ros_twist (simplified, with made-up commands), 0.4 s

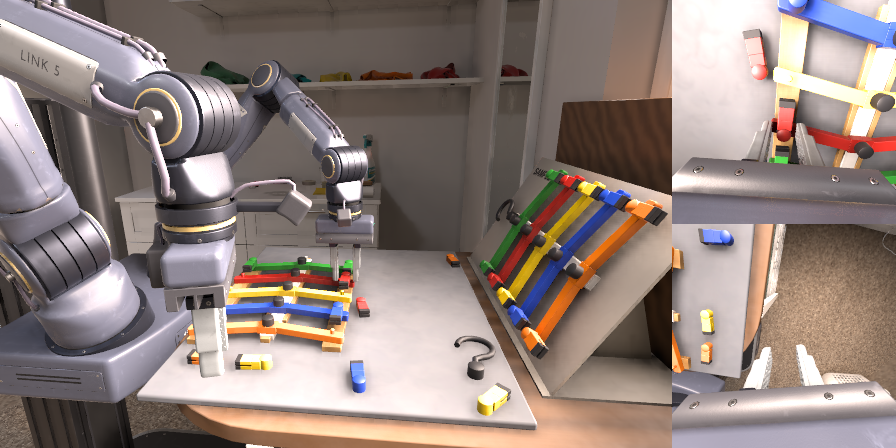R 380 -382 964, 0 0 -100, 28 -96 0, 31. L 469 41 869, 0 1 -100, -100 0 0, 30. Base. Camera 545 -708 1190, -12 95 -27, 99 12 -2

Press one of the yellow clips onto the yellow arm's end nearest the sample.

right_twist: {linear: {x: -0.009, y: 0.217, z: -0.096}, angular: {x: 0.00, y: -0.01, z: -0.30}}
right_gripper: {position: 0.031}
left_twist: {linear: {x: -0.015, y: 0.073, z: 0.087}, angular: {x: 0.00, y: 0.00, z: 0.23}}
left_gripper: {position: 0.030}
cmd_vel: {linear: {x: 0.000, y: 0.000}, angular: {z: 0.000}}
